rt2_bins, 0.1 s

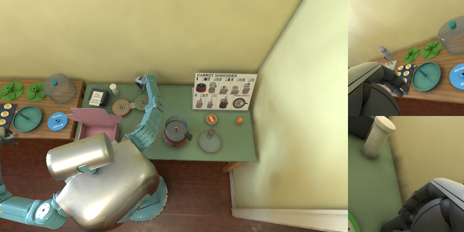R 514 -544 50, 0 0 -100, 100 7 0, 25, tips 15 26 124, 21 66 125, 4 67 125. L 536 250 402, 0 1 -100, -100 1 0, 66, tips 15 -6 124, 21 -87 125, 4 -87 125. Base. Camera -285 -134 1468, 29 -28 -92, -69 -73 0

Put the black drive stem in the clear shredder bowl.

0 124 128 138 128 128 129 228 127 129 128 128 127 128 128 128 128 128 128 128 128 128 128 80 128 128 128 128 128 128 128 128 128 128 128 128
